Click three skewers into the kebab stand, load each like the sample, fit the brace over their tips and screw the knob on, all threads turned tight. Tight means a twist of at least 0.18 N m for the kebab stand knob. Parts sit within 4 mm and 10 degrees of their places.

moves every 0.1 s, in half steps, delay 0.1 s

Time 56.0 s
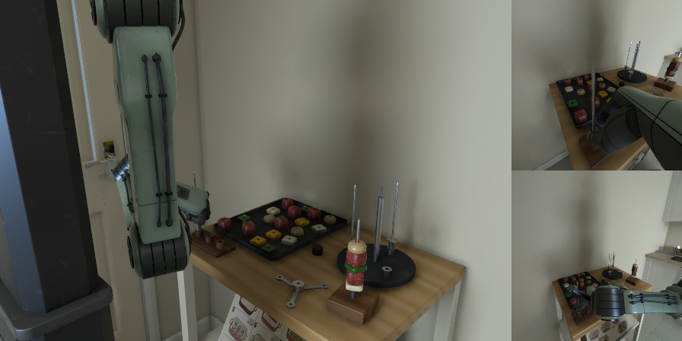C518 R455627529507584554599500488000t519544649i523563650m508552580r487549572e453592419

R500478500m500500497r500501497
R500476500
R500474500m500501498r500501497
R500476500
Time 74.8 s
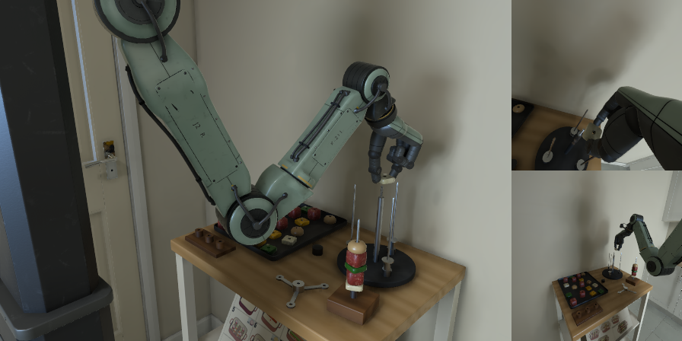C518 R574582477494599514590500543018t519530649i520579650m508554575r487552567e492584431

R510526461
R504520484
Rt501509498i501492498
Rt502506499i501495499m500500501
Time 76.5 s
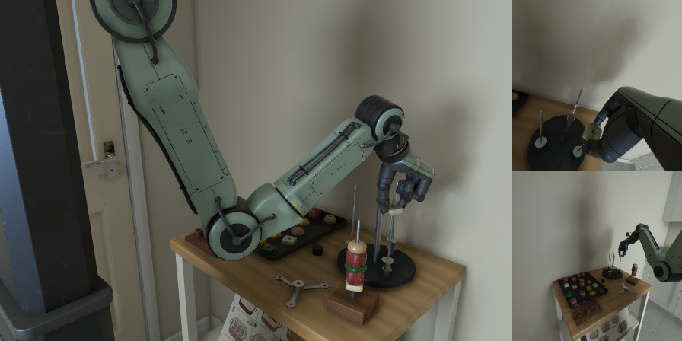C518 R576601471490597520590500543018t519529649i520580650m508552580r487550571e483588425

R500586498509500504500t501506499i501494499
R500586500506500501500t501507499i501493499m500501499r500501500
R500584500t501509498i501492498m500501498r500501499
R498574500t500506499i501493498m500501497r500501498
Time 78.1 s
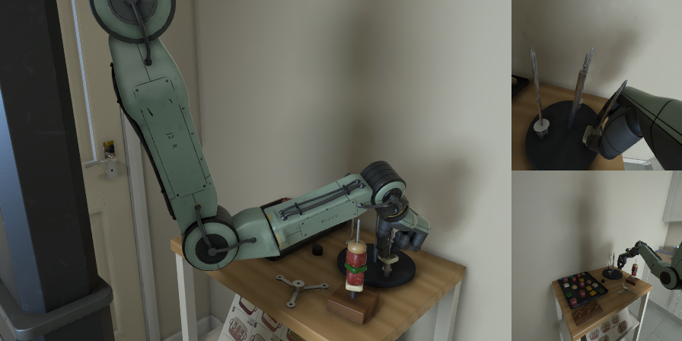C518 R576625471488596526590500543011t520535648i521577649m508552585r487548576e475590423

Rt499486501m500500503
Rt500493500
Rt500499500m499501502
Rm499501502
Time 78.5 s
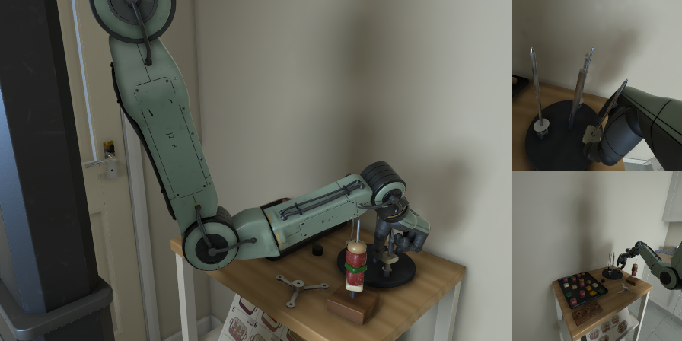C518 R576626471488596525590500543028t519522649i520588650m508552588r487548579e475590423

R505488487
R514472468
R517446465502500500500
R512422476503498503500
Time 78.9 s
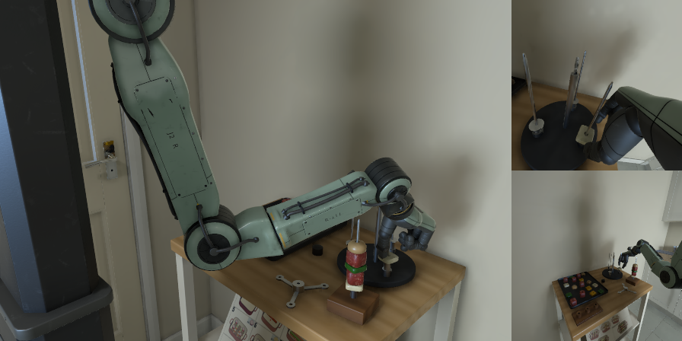C518 R578619466488596526590500543028t519524649i520588650m508552590r487548579e478589422

R506404491505498503500
R500396502507498504500
R490394516507498504500
R482396531505500503500
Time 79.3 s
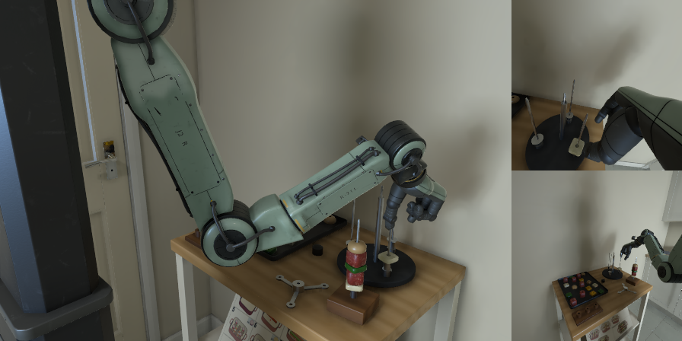C518 R578597466486594531590499544028t519524649i520588650m508552590r487548579e487587422

R467414550
R452436569500500502500
R443462583498500501500
R439484590496502499500
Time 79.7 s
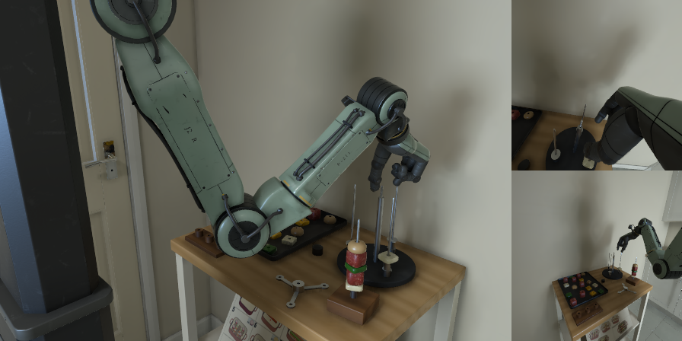C518 R569582480486594531590500543028t519524649i520588650m508552590r487548579e488586428

R435506589
R436522585500498500500
R437536579
R438544575502496500500
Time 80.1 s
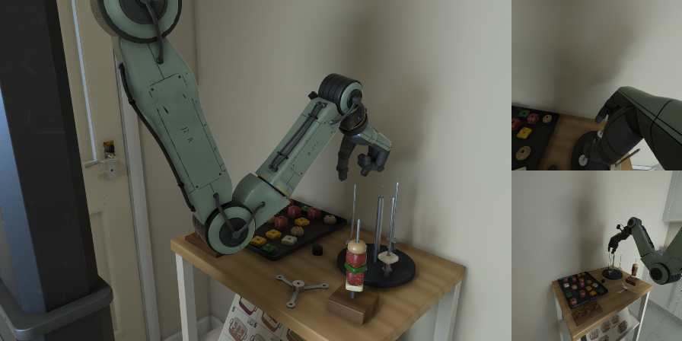C518 R555587499486595529590500543028t519524649i520588650m508552590r487548579e479588433

R439550573
R441556572503496503500
R442560570503494503500
R444562569504496501500
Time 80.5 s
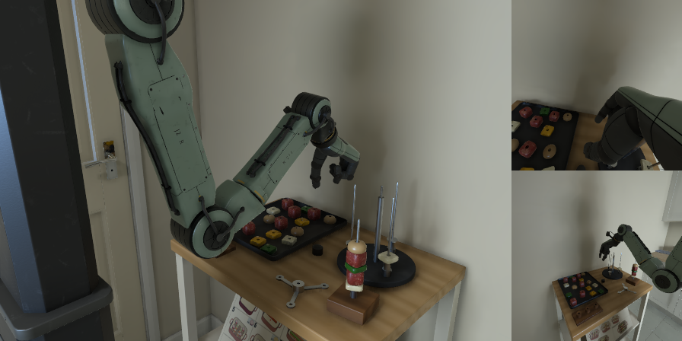C518 R541599516484594530589501546028t519524649i520588650m508552590r487548579e470590433

R442564568504496501500
R442562568
R444564567
R444566567
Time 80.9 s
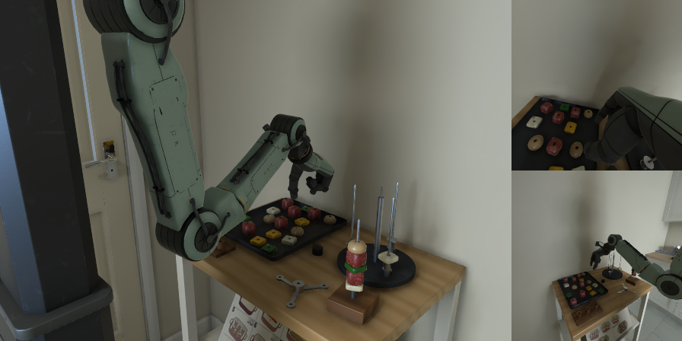C518 R528613531483594530588500548028t519524649i520588650m508552590r487548579e464591432

R447566563500500498500
R453566558
R465562541
R483552520
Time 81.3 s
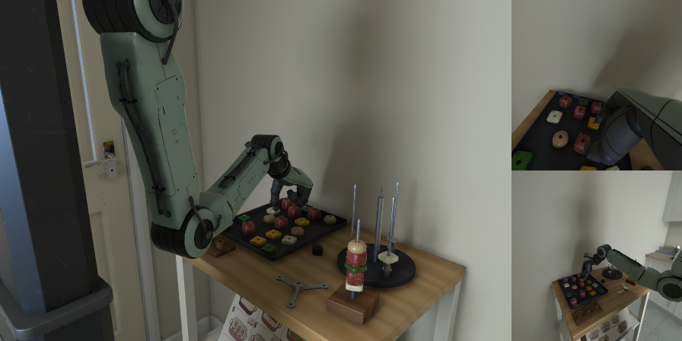C518 R518627543484594530588500548028t519524649i520588650m508552590r487548579e462591434

R494534507
hold
R502502500500502500500
R502500500
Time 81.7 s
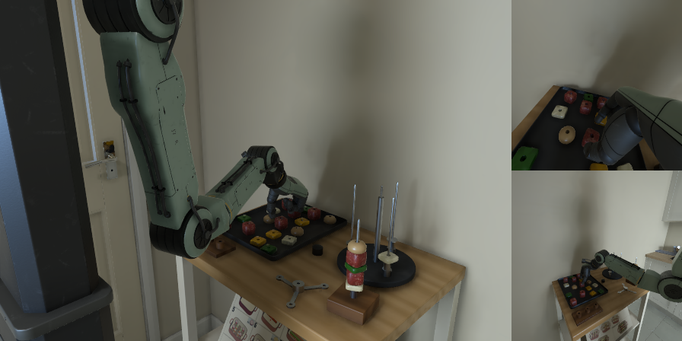C518 R517632544484594530588500547028t519524649i520588650m508552590r487548579e461591434

hold
hold
R500514500500502500500
R500530500500504500500
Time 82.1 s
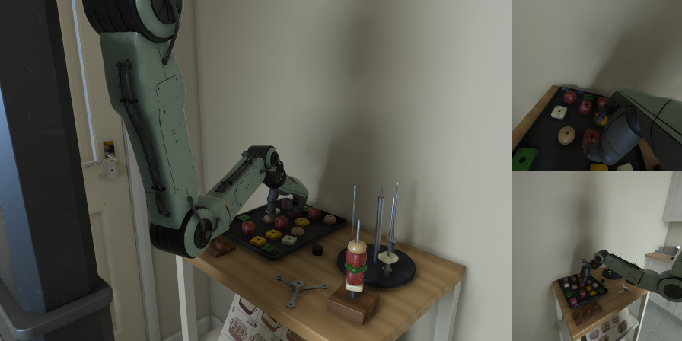C518 R517633544484594530588500547028t519524649i520588650m508552590r487548579e461591434

R500536500
R500534500
R500520500
hold
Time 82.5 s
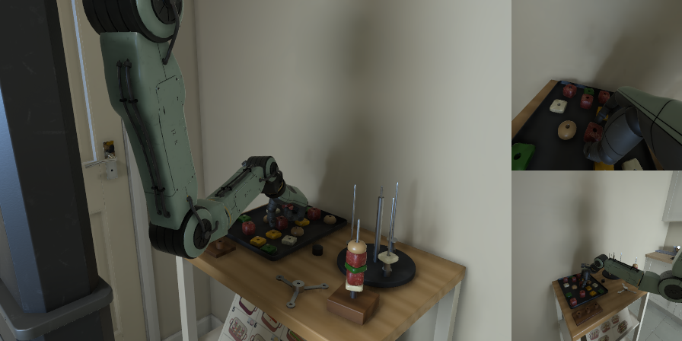C518 R517640544485594530589500546028t519524649i520588650m508552590r487548579e461591433

hold
Rt500502500i500499500
Rt500506500i500496500
hold
Rt500505500i500495500
Rt500505500i500495500
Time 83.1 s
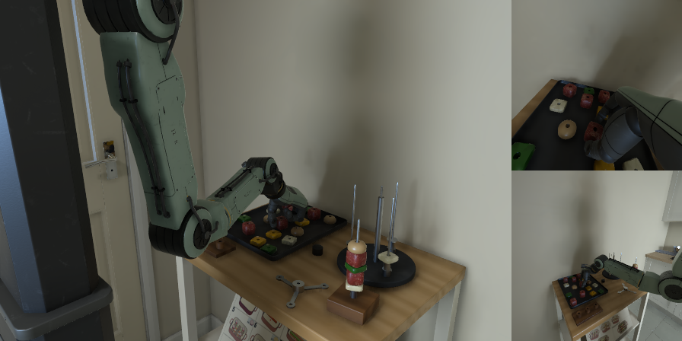C518 R517640544485594530589500546021t520529649i520585650m508552590r487548579e461591433

Rt500505500i500495500
Rt500505500i500495500
Rt500502499i500498499
Rt500506498i500494498m500500498r500500499
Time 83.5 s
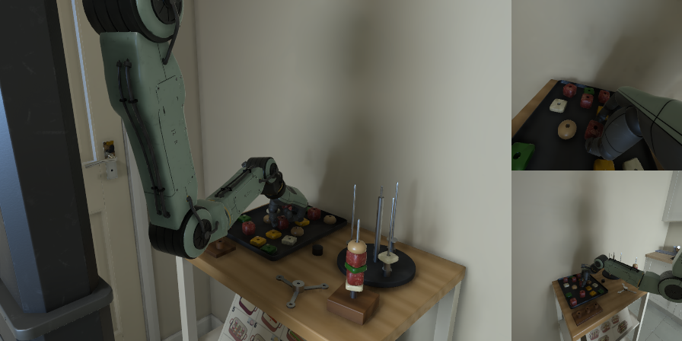C518 R517640544485594530589500546016t520532649i520582650m508552589r487548579e461591433

Rt500510497i501490497m500500496r500500496
Rt501511497i502489498
Rm500500496r500500496
Rm500500496r500500497
Rr500500497
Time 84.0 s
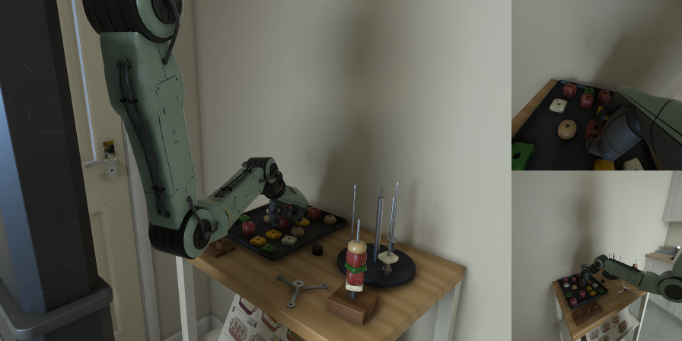C518 R517640544485594530589500546014t519534648i521581650m508552584r487549574e461591433

Rm500500496r500500497
R500496500m500500496r500501497
R502476499
R506454493500502500500m500500497r500501497
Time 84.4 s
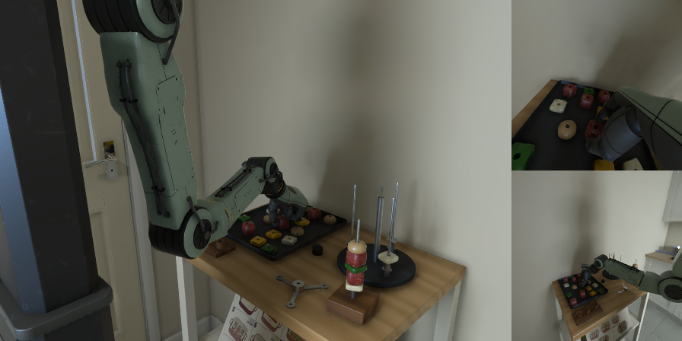C518 R517637544485594530589500546014t519534648i521581650m508553579r487549571e461591433

R518436478m500501497r500501497
R530428462
R537426451
R543428445500500502500m500501499r500502499
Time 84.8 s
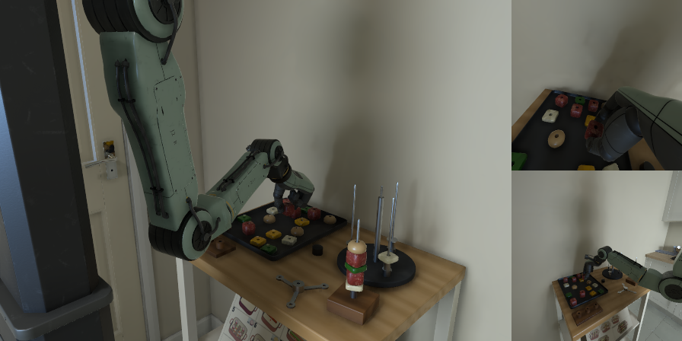C518 R523622537485594531589499545014t519534648i521581650m508553576r487550568e461591432

R545432443
R545432441
R548434440500500500500
R548436438
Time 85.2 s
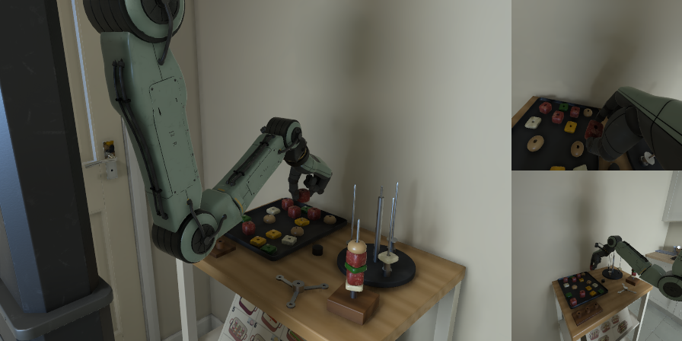C518 R533607524485594531590500544015t519534648i521581650m508554576r487552567e464591431

R548436438
R548434438
R548436438
R551440436
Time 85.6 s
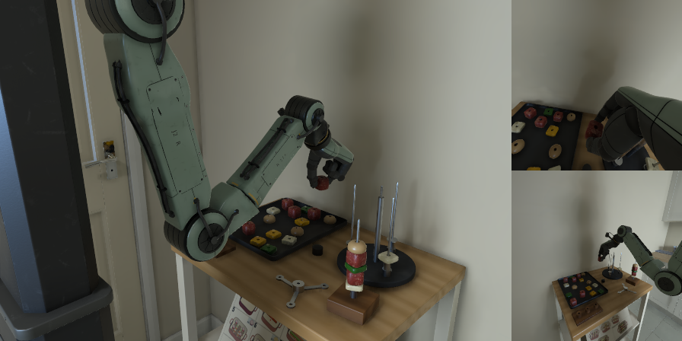C518 R543593510485594532590499544015t519534648i521581650m508554576r487552567e471590432

R554444433t502509498
R556450431
R559456428
R561464427500502502500
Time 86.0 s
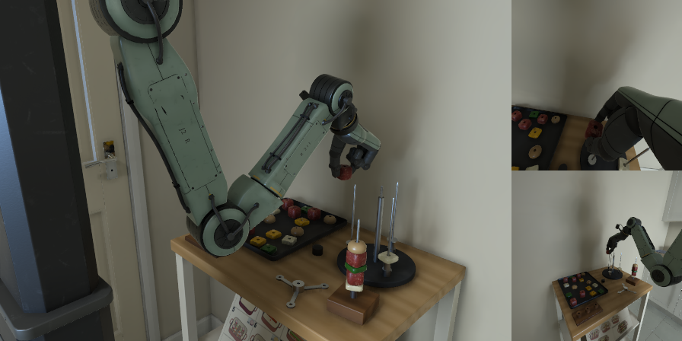C518 R556582495485594531590500545015t520534648i521581650m508554576r487552567e482587432

R563478427
R564490425498502500500
R564500425
R560508432498502500500
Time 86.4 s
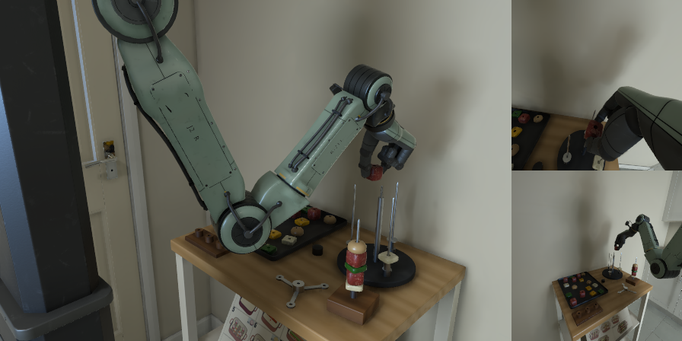C518 R570579478484594531590500544015t520534648i521581650m508554576r487552567e492584428

R543518453
R523524475
R506518491
hold
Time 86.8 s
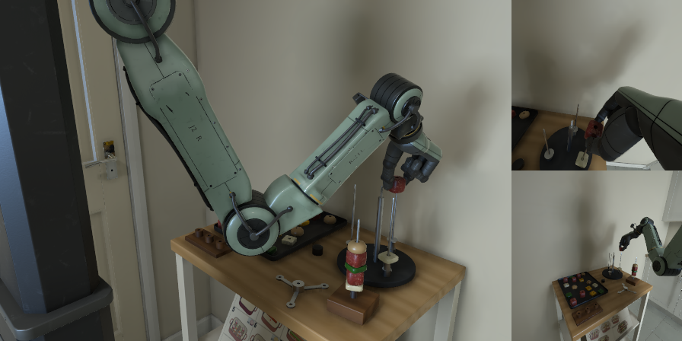C518 R576583471484594531590501543015t520534648i521581650m508554576r487552567e493584425

hold
hold
hold
R498508500500502498500
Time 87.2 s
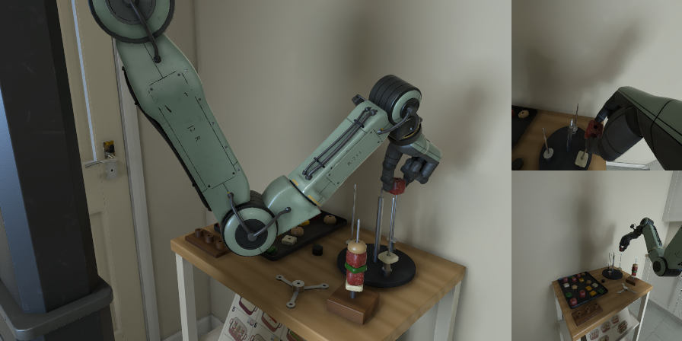C518 R576583471485594531590500543015t520534648i521581650m508554576r487552567e493584425

R494516499
R494522499
R498530500
R500550500
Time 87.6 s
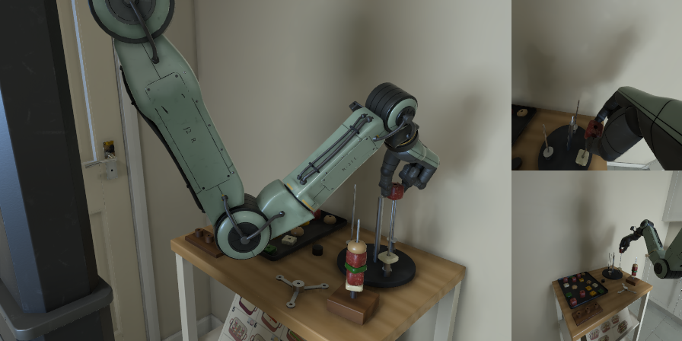C518 R575588471486594531591500542015t520534648i521581650m508554576r487552567e489586424

R502564500
R500578500
R500584500
R500588500
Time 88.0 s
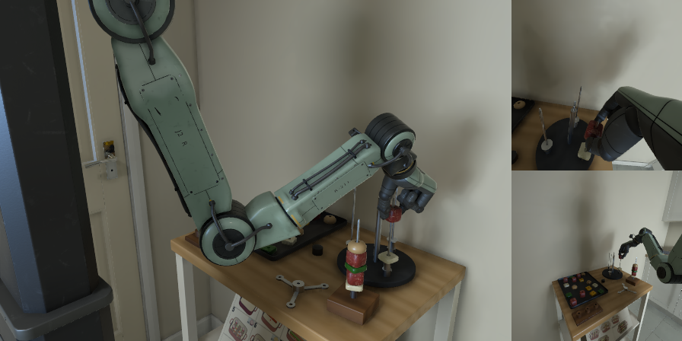C518 R575605471485594531591500542015t520533648i521580650m508554576r487552567e481588423

R500586500
R500576500
R498560500
R500532500
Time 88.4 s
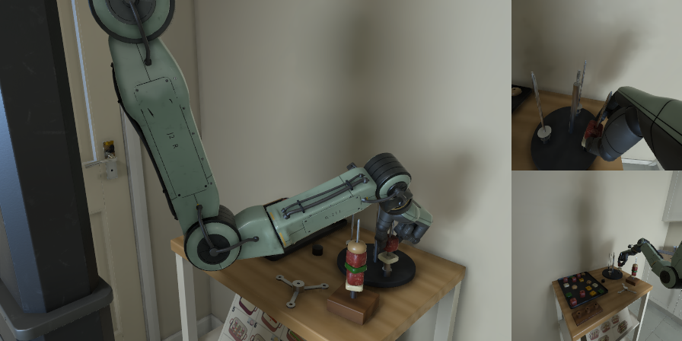C518 R575622471485594531591500542015t520533648i521580650m508554576r487552567e476590422

R500510500
hold
hold
Rt501508498i500493498
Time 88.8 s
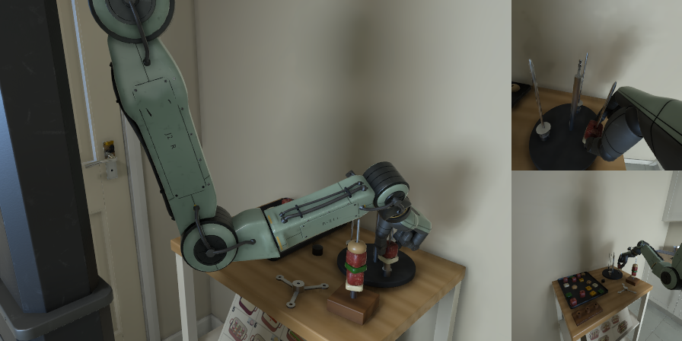C518 R575623471486594531591499542015t520533648i521580650m508554576r487552567e475590422

Rt500503500i500498500
Rt500499500i500501500
hold
Rt500499500i500501500
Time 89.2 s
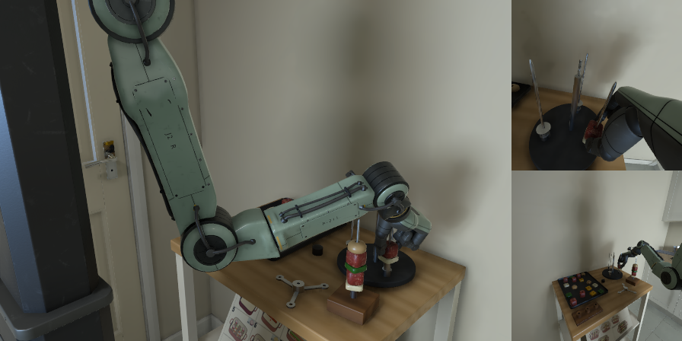C518 R575623471486594531591499542018t520531649i520582650m508554576r487552567e475590422

hold
Rt500497500i500503500
Rt500493500i500506500m500499504r500498503
Rm500498508r500497507
Ri499503500m500498509r500497508
Rm500499508r500498508
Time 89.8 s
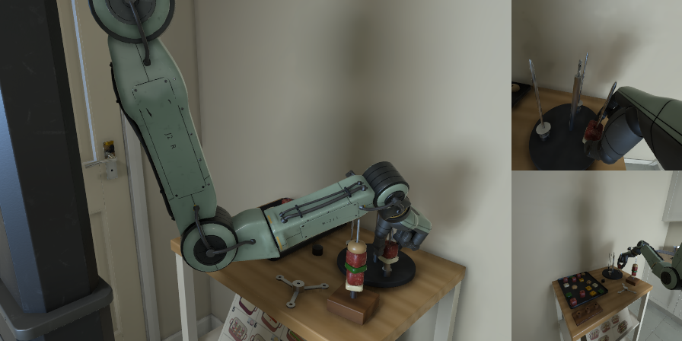C518 R575623471486594531591500542026t520525649i520588650m508553581r487549572e475590422

Rm500500506r500499506
R501498496m500500503r500500504
R509484482m500501502
R513466464
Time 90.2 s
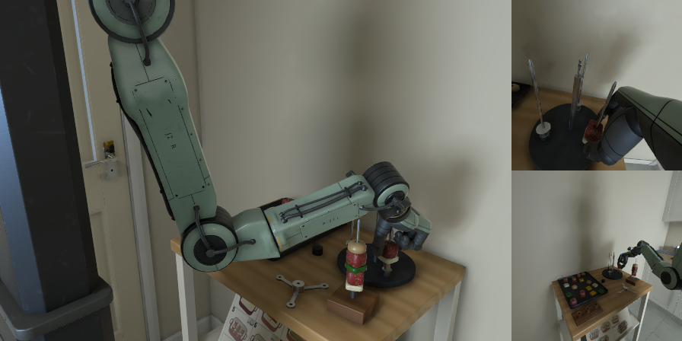C518 R576622470486594531591500542027t520524649i520588650m508552588r487548579e476590422

R504444458498498500500
R492424459496496499500m500500501
R478410466494496499500
R463406474494496499500
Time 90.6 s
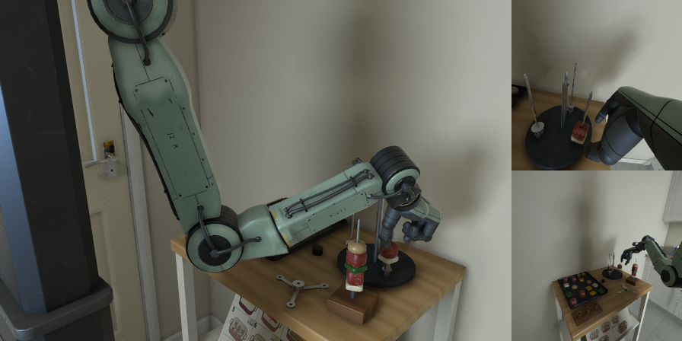C518 R576609461487595530590499543027t520524649i520588650m508552589r487548579e479589420

R445414490492492498500
R430432509492484498500
R418466533494478499500
R411496552494476499500
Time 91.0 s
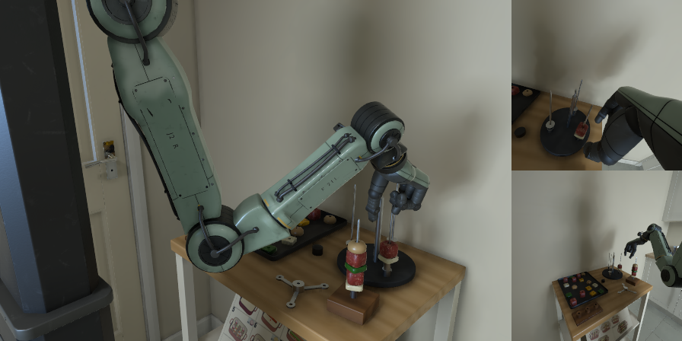C518 R563592460488596524586499550027t520524649i520588650m508552589r487548579e476590421

R412520563496476499500
R418532566498476500500
R422540565498476500500
R424544566498476500500
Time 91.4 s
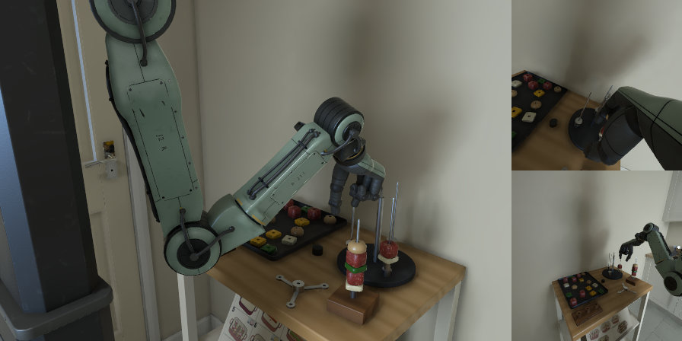C518 R544597473486597518576499565027t520524649i520588650m508552589r487548579e463592421

R426546566498478500500
R426548566499478498500
R426550566500478498500
R428552567500480498500
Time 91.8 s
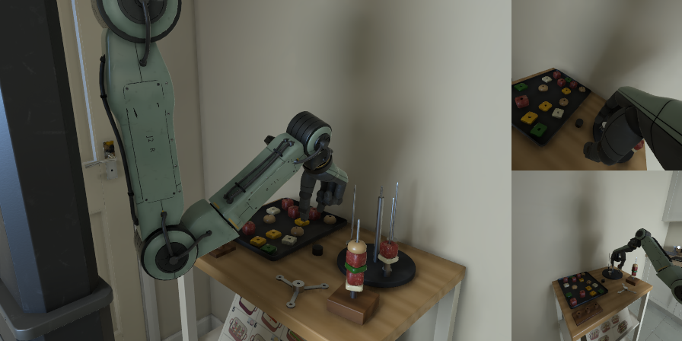C518 R527607487485598512564500577027t520524649i520588650m508552589r487548579e453592418

R430556565500480498500
R433560564499482498500
R440564561499484496500
R447564555501486496500
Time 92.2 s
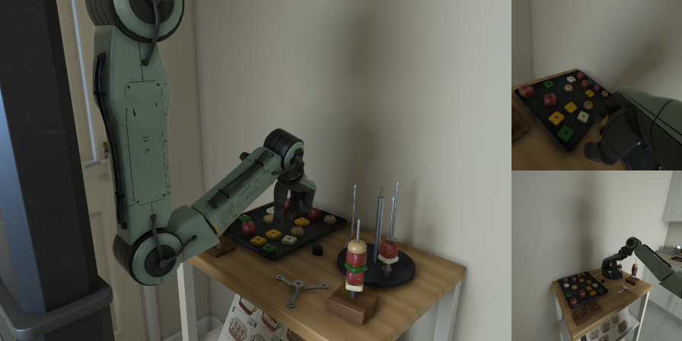C518 R513620501485599508552501585027t520524649i520588650m508552589r487548579e449592414

R465558535502490499500
R482548516
R493526504
R498508500
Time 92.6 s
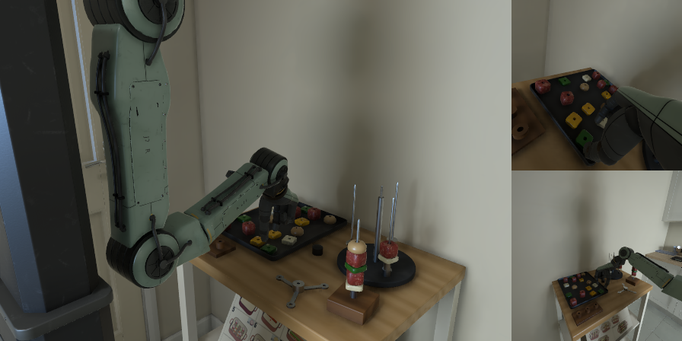C518 R506631508486599507547500588027t520524649i520588650m508552589r487548579e447592412

R500502500500500500500
hold
hold
hold
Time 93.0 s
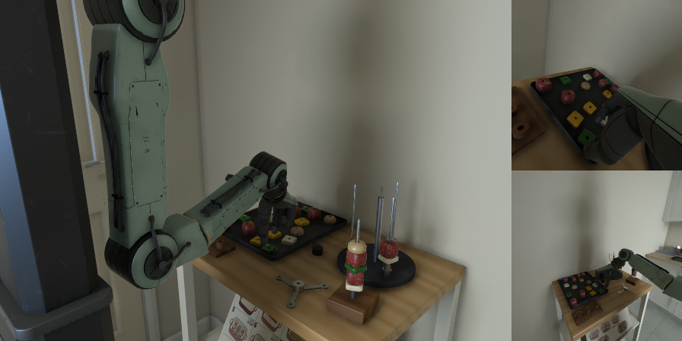C518 R506632508486599507547500588027t520524649i520588650m508552589r487548579e447592412

R495498495490500498500
R490498489480498497500
R487498486474498498500
R483502484469498499500
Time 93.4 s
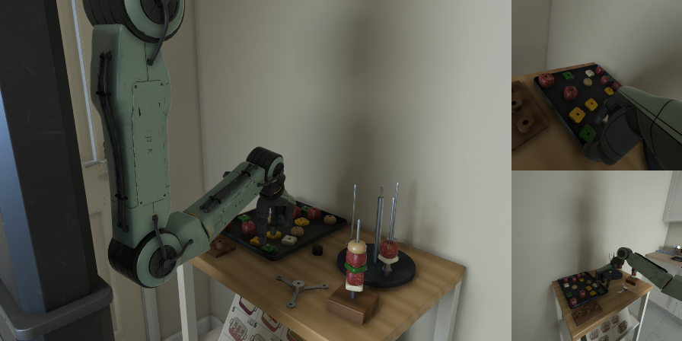C518 R504631505488599495546510588027t520524649i520588650m508552589r487548579e450592414

R485512484471498499500
R490522489480498499500
R495524495488500499500
R500520500
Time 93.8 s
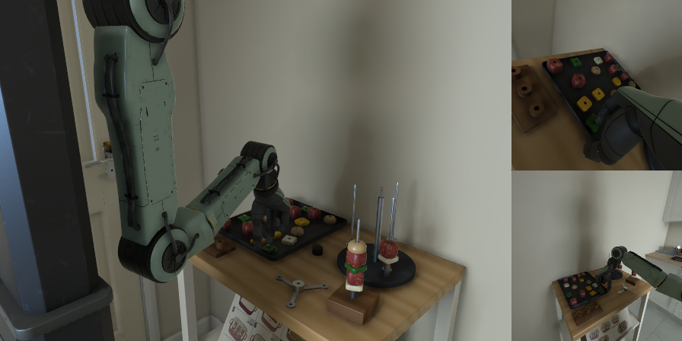C518 R502635502489597479546524586027t520524649i520588650m508552589r487548579e452592417

R503512505
R504506509
R505506512
R509504515i499503500
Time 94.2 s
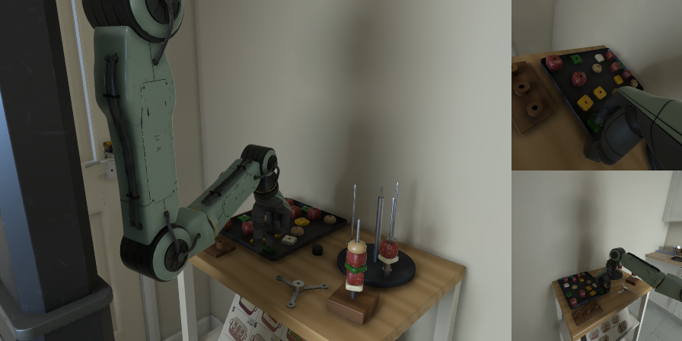C518 R503637504489597479546524585026t520524649i520584649m508552589r487548579e453592418

R508504516i499505501
R508502516i499505501
R507494512i499506501
R506486510502498500500i499506501
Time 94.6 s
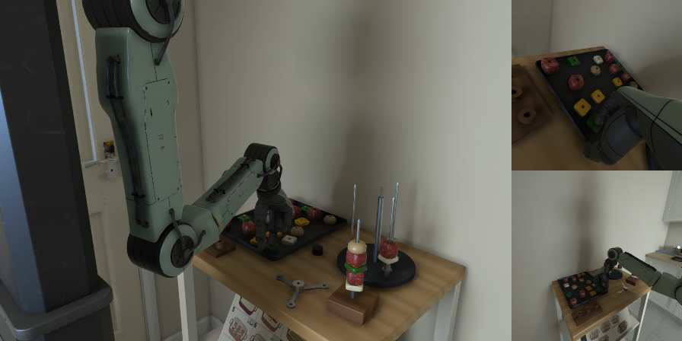C518 R505636507489597479546524585027t520524649i519588650m508552590r487548579e455592421

R506476510510500500500i500503500
R508470508518502502500i500499500
R512480509526502502500
R514494512533502502500
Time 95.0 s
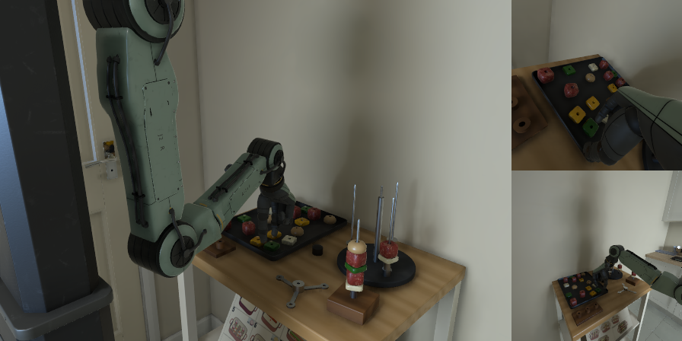C518 R507631510488599491546513588028t520524649i519590650m508552590r487548579e454592419

R512500511528502503500i500498499
R508502508520502503500
R505502505512500501500i500499500
hold
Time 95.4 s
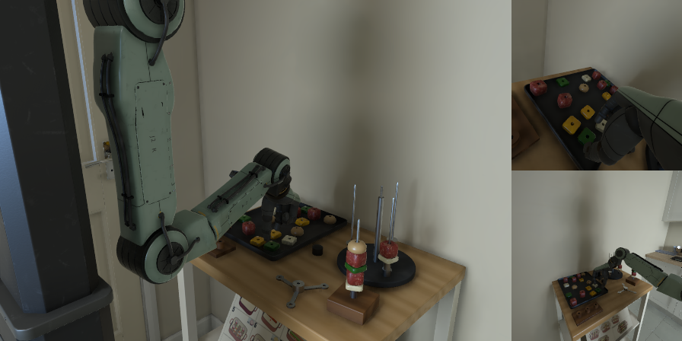C518 R508631512486599507547500588027t520524649i519588650m508552590r487548579e451592416

hold
hold
hold
R498518508498504500500
R497536514
